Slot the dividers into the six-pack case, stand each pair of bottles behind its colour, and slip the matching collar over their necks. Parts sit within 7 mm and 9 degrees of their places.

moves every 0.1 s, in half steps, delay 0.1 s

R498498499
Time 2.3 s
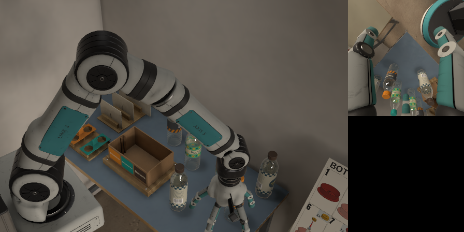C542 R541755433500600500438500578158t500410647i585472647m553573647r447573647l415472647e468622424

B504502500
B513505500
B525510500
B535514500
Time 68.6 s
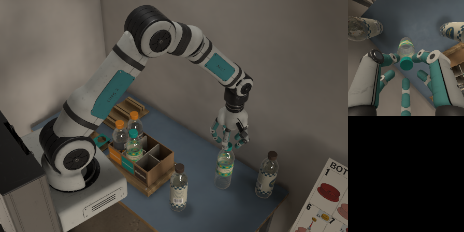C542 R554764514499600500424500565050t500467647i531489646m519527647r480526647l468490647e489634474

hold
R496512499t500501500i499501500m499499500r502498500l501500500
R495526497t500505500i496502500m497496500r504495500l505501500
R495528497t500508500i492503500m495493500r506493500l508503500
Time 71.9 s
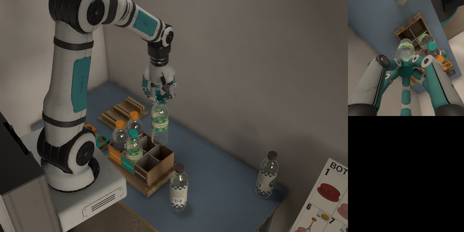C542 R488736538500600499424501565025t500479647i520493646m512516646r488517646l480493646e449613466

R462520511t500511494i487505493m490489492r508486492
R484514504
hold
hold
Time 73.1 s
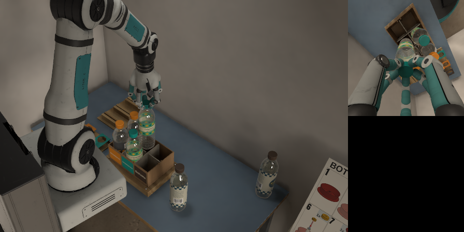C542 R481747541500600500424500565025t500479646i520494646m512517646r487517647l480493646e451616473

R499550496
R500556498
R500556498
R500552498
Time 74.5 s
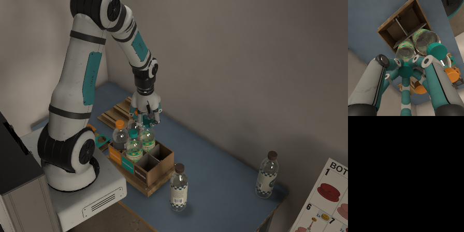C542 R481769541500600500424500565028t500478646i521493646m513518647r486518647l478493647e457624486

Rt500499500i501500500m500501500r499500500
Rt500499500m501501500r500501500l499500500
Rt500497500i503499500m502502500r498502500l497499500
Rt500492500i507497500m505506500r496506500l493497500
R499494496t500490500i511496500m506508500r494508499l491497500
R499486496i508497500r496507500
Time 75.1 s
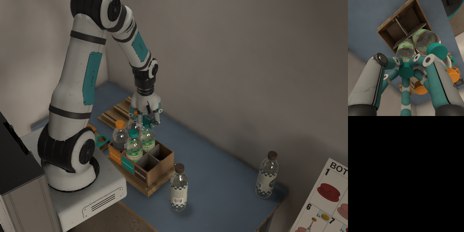C542 R481769541500600500424500565038t500473646i525492646m515522646r484522647l474491647e457623486

R501472498m503504500
R503454497
R520442491
R551444480
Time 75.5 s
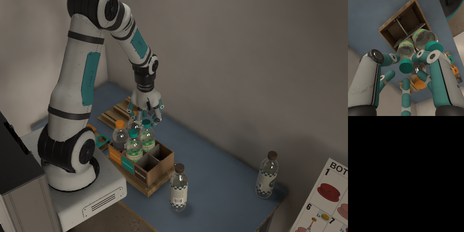C542 R482762541500600500424500565050t500467646i531490646m519527646r481527647l469490647e455620480

R579456471
R595472467
R601486465
R603496465
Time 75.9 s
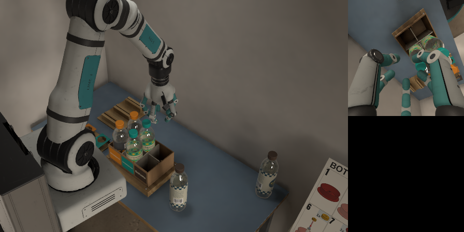C542 R499754535500600501424499565050t500467646i531490646m519527646r481527647l468490647e460619475

R602502463
R602502463
R603502465
R601502465
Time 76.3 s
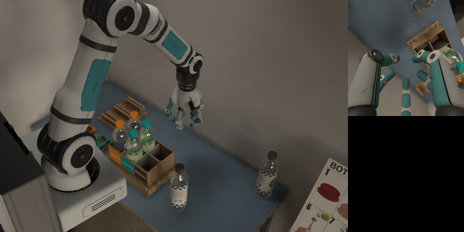C542 R521755528499600501424499565050t500467646i531490646m519527646r481527647l468490647e471623475

R600502463
R602502463
R602502463
R603502465
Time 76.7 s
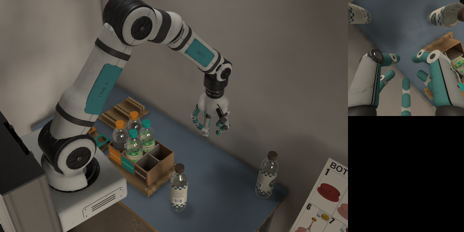C542 R543756520499600501424499565050t500467646i531490646m519527646r481527647l468490647e482628474

R601502465
R601502465
R601502465
R600504463
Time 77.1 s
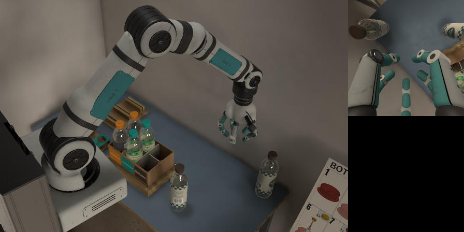C542 R565756513499600500424499565050t500467646i531490646m519527646r481527647l468490647e494637472

R598510464
R593516467
R576522473
R549528482
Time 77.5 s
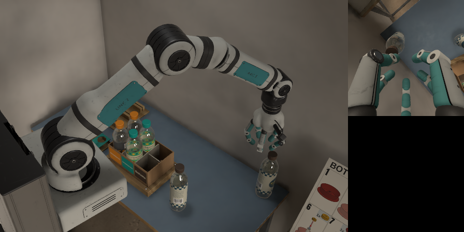C542 R586759506499600500424499565050t500467646i531490646m519527646r481527647l468490647e505649471

R526524490
hold
hold
hold
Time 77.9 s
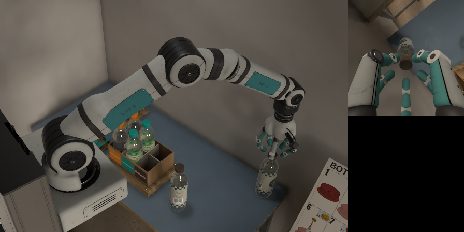C542 R592763504500600500424499565050t500467646i531490646m519527646r481527647l468490647e508652470

hold
hold
hold
R498498500
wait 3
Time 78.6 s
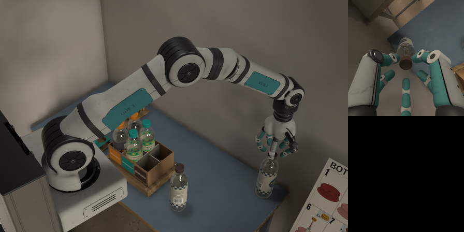C542 R591763505500600500424500565050t500467646i531490646m519527646r481527647l468490647e508652471

R498514499t500502500i498501500m498498500r502497500l503501500
R497528497t500506500i495502500m496495500r504494500l507502500
R497530497t500509500i492503500m495492500r506491500l510503500
R500522498t500511500i490503500m494491500r506490499l511504499
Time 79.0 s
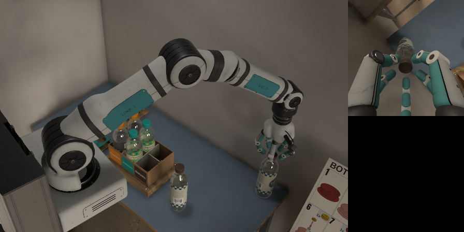C542 R591768504500600500424500565040t500472646i528491646m516523647r484522647l474491647e509655471

R500512498t500510500i490503500m494491500r503495499l506502499
R498504499t500504500i496501500m497496500r503495500l505502500
Rt500501500i499500500r501499500l501500500
Rt500504498i495502497m496494496r505494497l507502497
Rt500509495i489504494m493489493r508490493l512504493
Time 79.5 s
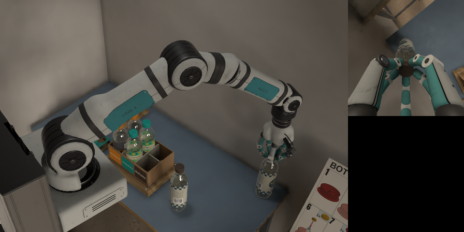C542 R591770504500600500424500565028t500478647i522493647m513518647r487517647l479493647e509655471

Rt500512494i485505492m490487491r510487491l515505491
Rr509488492l514505492
hold
R498490499m491488492l513504493
R500478498
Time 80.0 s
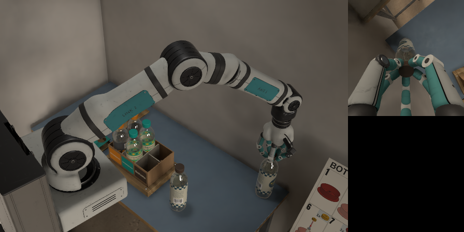C542 R591770504500600500424500565025t500479646i521493646m512517646r488516646l481494646e509655471

R492460500
R478444503
R455436511
R426438518
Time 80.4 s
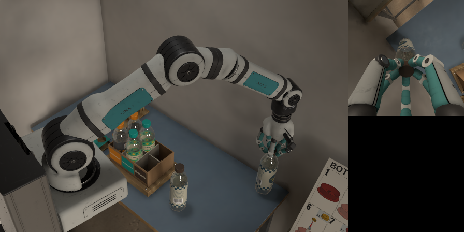C542 R588761505500600501424500565025t500479646i521493646m512517646r488516646l481494646e504647470

R405448523
R397458525
R393468524
R393472526
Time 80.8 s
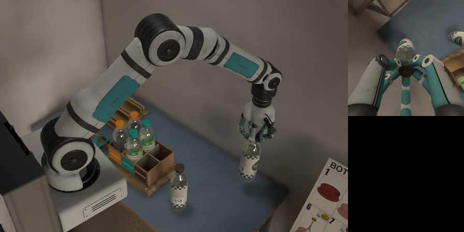C542 R568751510501600501424500565025t500479646i521493646m512517646r488516646l481494646e489632470

R393474526
R391474524l513503493
R391474524
R393472524
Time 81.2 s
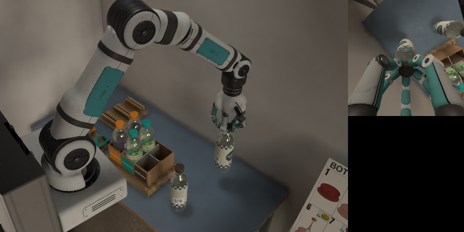C542 R545746516501600500424500565025t500479646i521493646m512517646r488516646l481494646e474622469

R393472526
R393474526
R393476524
R393476524
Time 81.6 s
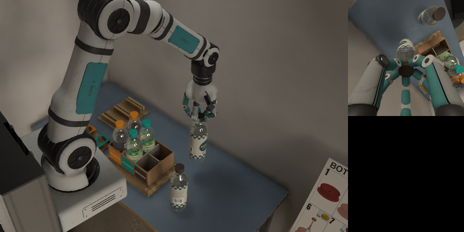C542 R522740522501600500424500565025t500479646i521493646m512517646r488516646l481494646e460616465

R395480525
R399488524
R414500519
R441514512
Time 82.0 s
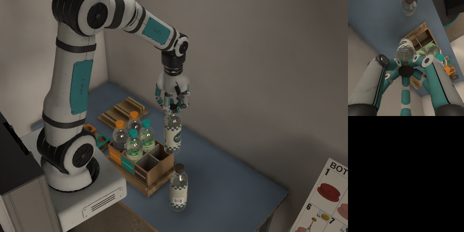C542 R500737528501600500424501565025t500479646i521493646m512517646r488516646l481494646e451613462

R470516505
R490510500
hold
hold
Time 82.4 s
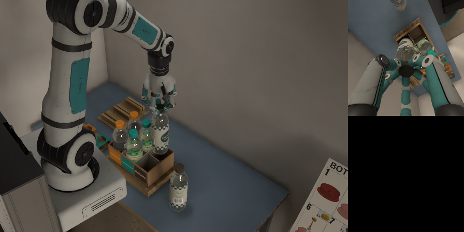C542 R494740529500600500424500565025t500479646i521493646m512517646r488516646l481494646e450613463

hold
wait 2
R501498496
hold
hold
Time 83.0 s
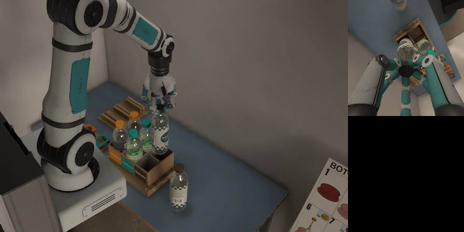C542 R494740529500600500424500565025t500479646i521493646m512517646r488516646l481494646e450613463

Rt500511494i486504493m492487493r509490493l513502494
hold
R500500498
R502508500498500500500
R502518500
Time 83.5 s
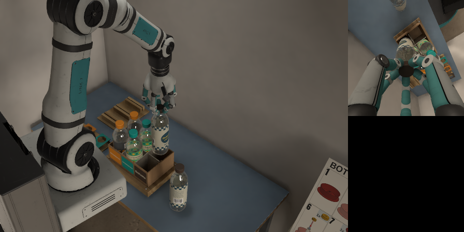C542 R494740529500600500424500565025t500479646i521493646m513517647r488516646l481494646e451613464

R502524500498500500500
R501526498
R501528498
R499532496
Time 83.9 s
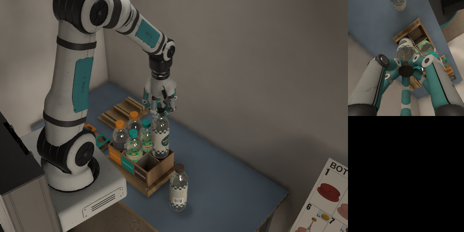C542 R494746530500600499424501565025t500479646i521493646m513517647r488516646l481494646e454615468

R499542496
R499550496
R500554498
R500554498
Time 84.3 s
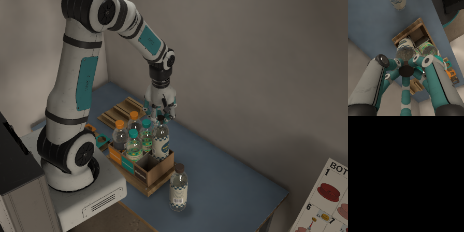C542 R494756530500600499424501565025t500479646i521493646m513517647r488516646l481494646e458618474

R500552498
R499546496
R499534496
R499522496
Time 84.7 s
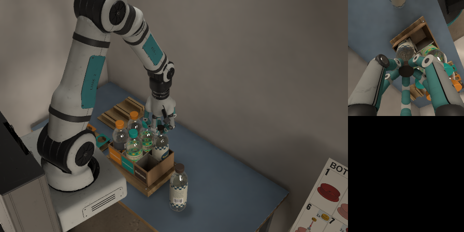C542 R494767530499600498424501565025t500479646i521493646m513517647r488516646l481494646e462622481

R501510498
Rm491488492
hold
hold
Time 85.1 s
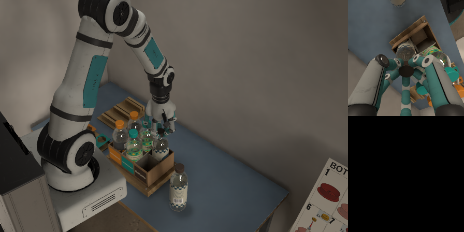C542 R494769530500600499424501565026t500478646i521493646m513517647r488517646l480494646e463623481

Rt500506497i493502496m495494496r504495497l507501497
R499502496t500501500i499500500m500500501r501500500l501500500
Rt500499500i501500500m501500500r500501500l499500500
Rm501500500r500501500
Rt500499500i501500500m500501500r499501500l499500500
Rt500499500m500501500l499499500
R500500498t500495500i505498500m503505500r497504500l495498500
Rt500490500i509497500m506509500r495507500l490497500
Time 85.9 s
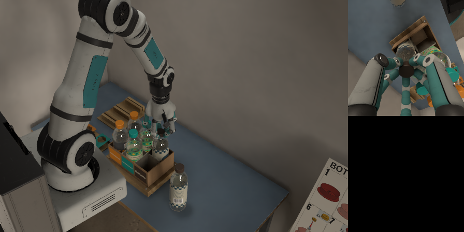C542 R494769530500600499424501565030t500476647i523492646m514519647r487518646l479493646e463623482

R500492498i509497500r494508500
R500484498i505499500m503505500
R499470496
R501454494
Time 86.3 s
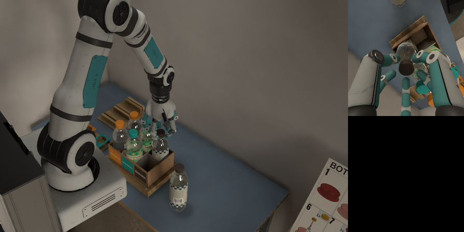C542 R494767530500600499424501565049t500467647i531490646m519526647r481526646l470490646e461621480

R508444475
R522444445
R532458418
R539480404
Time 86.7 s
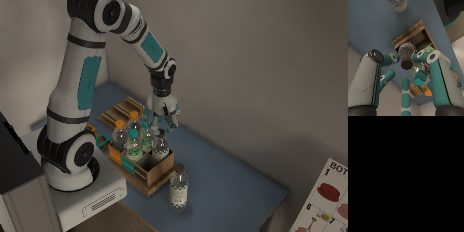C542 R497756522500600499424500565050t500467647i531490646m519527647r481527646l469490646e457616468

R542498399500500500500
R542506399
R539514404
R536522409500500498500
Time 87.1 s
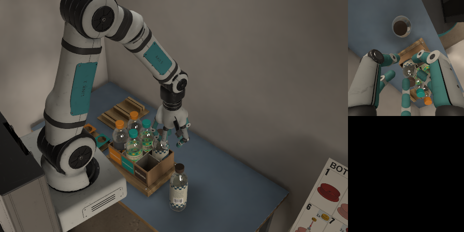C542 R506756501499600500424500565050t500467647i531490646m519527647r481527646l469490646e458614460

R530530427
R519534452
R509526477
R502512491500500500500
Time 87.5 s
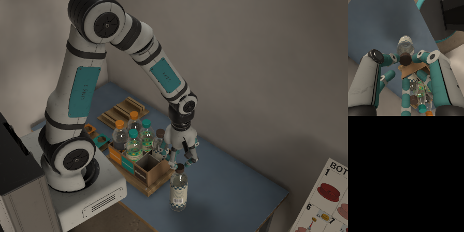C542 R511763488500600500424500565050t500467647i531490646m519527647r481527646l469490646e464615459

hold
hold
R500500498m500499500
R500512500t500504500i497501500m498496500r502498500l503501500
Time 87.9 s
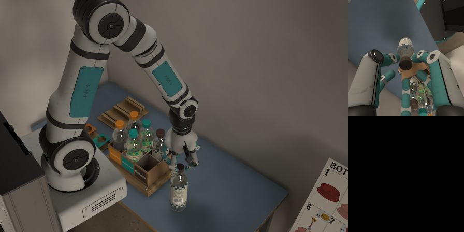C542 R511763488500600500424500565050t500467647i531490646m519527647r481527646l469490646e464615459

R500526500t500507500i493502500m495494500r504495500l506502500
R498530499t500510500i491503500m494492500r506492500l509503500
R500524498t500511500i489503500m493491500r507491500l511503500
R499512496t500505500i495501500m497495500r506492500l507502500
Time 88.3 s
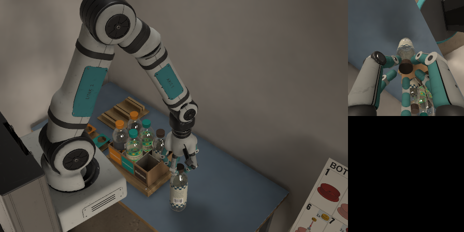C542 R511769488499600500424500565035t500475647i525492647m515520647r485521647l475492647e469618462

R500502498t500505500i495501500m497495499r503496500l505501500
Rt500503499i497501499m497496498r501498499l503501499
Rt500507497i491503496m493492495r504493496l508503496
Rt500511494i486505492m490487491r508488492l514505492
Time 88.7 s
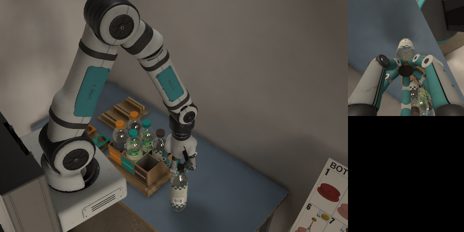C542 R511769488500600500424500565028t500478647i521493647m513517648r487518647l479493647e469618462

Rt500512493i485505491m489486490r509487491l515505491
Rt500511494i486504492m490486491
R499496496i487504493m490487492r509488492
R499486496
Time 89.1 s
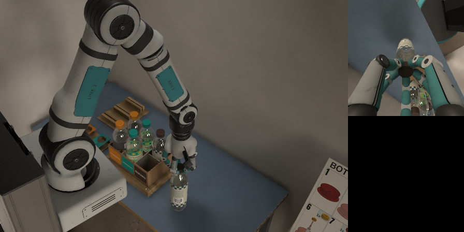C542 R511770488500600500424500565025t500480646i519494646m512517646r487517646l480493646e469618462

R500472498
R496450501
R491430506
R478414518
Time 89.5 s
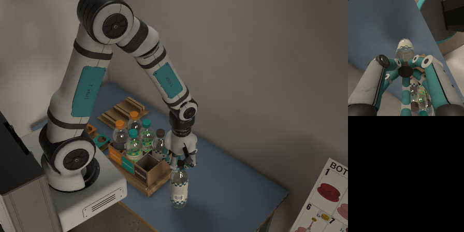C542 R511762489500600500424500565025t500480646i519494646m512517647r488517646l480493646e461614457

R464408531
R452416547
R442428557
R434442565
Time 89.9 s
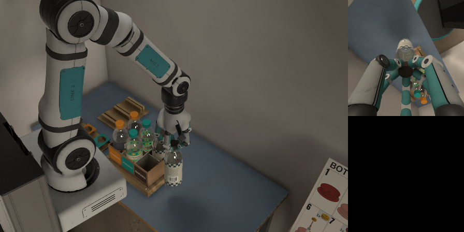C542 R502744497500600500424500565025t500480646i519494646m512517647r488517646l480493646e445610449

R428452569
R428470569
R433488563
R453512544
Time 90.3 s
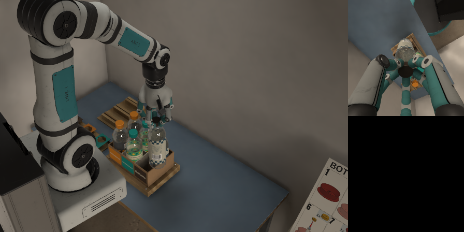C542 R487735512501600500424501565025t500480646i519494646m512517647r488517646l480493646e440610447

R477528524
R494524508
R498510500
hold
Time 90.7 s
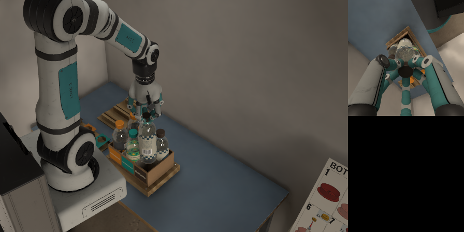C542 R483739517500600500424500565025t500480646i519494646m512517647r488517646l480493646e442610451

hold
hold
hold
R501510496
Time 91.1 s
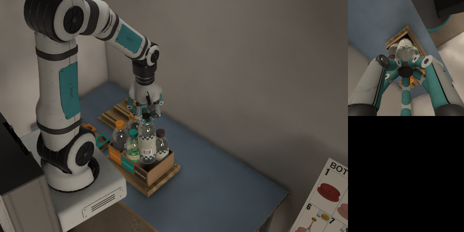C542 R483739517500600500424500565025t500480646i519494646m512517647r488517646l480493646e442610451

R501520496499500502500
R501526496
R501526498
R501528498
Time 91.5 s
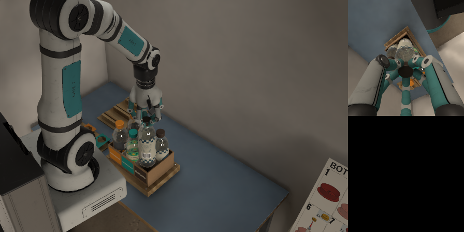C542 R483745517499600499424499565025t500480646i519494646m512517647r488517646l480493646e445611455

R501532496
R499542496
R500552498
R500556498
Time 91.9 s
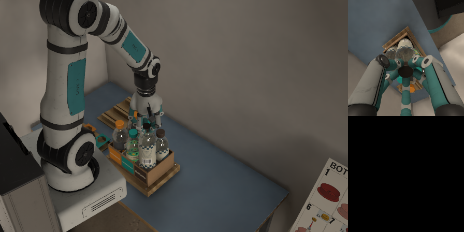C542 R483754516499600499424499565025t500480646i519494646m512517647r488517646l480493646e449613462

R501556498
R501552496
R499548496
R499536496
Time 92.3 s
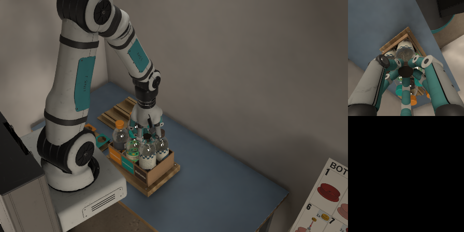C542 R483766516498600499424499565025t500480646i519494646m512517647r488517646l480493646e455616471

R500522498
R500510498i487503493m489488492r508487492l514506492
hold
hold
